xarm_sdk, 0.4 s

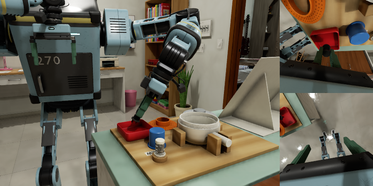R 299 1 253, 0 0 -100, 0 -100 0, 110. L 444 265 92, -13 -47 -87, 96 -27 0, 23. Base. Camera 1043 99 297, -94 26 -22, 27 96 0
right.set_servo_cartesian([299.2, 1.3, 253.3, -180.0, 0.0, 0.0])
right.set_gripper_position(850)
left.set_servo_cartesian([444.1, 264.7, 91.8, 179.9, 29.4, 74.2])
left.set_gripper_position(176)
base.move(0.0, 0.0, 0.0)

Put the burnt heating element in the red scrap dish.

right.set_servo_cartesian([299.2, 1.6, 253.2, -180.0, 0.0, 0.0])
left.set_servo_cartesian([439.5, 255.1, 54.6, 179.5, 40.8, 73.9])
left.set_gripper_position(7)
